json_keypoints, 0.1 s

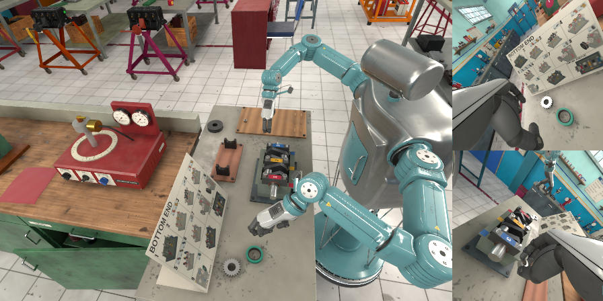R 478 -137 173, 0 -1 -100, 28 96 -1, 10, tips 15 34 124, 24 61 125, 6 58 125. L 508 384 203, 0 0 -100, -95 -31 0, 31, tips 16 -15 108, 16 -79 109, 6 -44 74. Base. Camera 561 781 938, 9 -71 -70, -100 -6 -7
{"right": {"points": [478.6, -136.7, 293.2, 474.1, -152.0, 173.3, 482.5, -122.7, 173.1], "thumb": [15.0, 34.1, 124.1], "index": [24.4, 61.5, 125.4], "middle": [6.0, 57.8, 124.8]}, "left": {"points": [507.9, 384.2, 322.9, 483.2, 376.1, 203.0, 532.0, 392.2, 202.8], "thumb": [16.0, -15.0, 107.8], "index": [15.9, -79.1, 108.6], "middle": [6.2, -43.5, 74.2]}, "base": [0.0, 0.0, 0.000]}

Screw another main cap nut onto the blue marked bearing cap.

{"right": {"points": [475.9, -90.3, 290.0, 473.1, -100.6, 170.0, 478.0, -81.2, 169.9], "thumb": [16.0, 39.9, 122.4], "index": [23.5, 57.3, 124.3], "middle": [6.3, 55.0, 123.6]}, "left": {"points": [508.2, 384.4, 322.5, 483.7, 376.2, 202.6, 532.1, 392.2, 202.4], "thumb": [16.0, -14.9, 107.9], "index": [15.6, -78.6, 108.8]}, "base": [0.1, 0.0, 0.000]}
